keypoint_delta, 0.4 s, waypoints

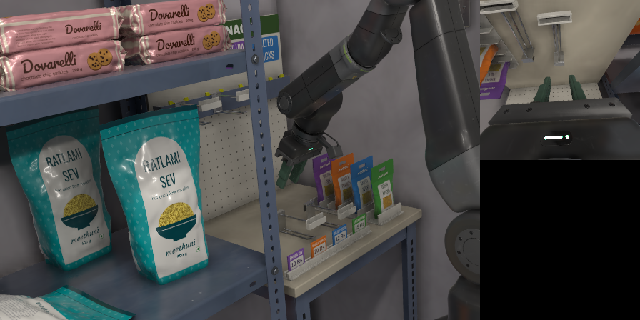R 71 411 1256, -34 88 34, -71 0 -71, 36. Base. Camera 547, -3 27 96, 99 10 0

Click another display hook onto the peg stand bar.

R502563498499499502499499502 B500500500
